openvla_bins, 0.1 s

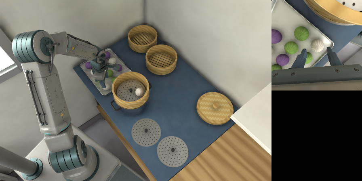R -167 -52 1174, 6 51 86, -15 85 -50, 54. Camera 1042, -5 -51 -86

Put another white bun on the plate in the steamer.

128 131 132 128 128 128 124
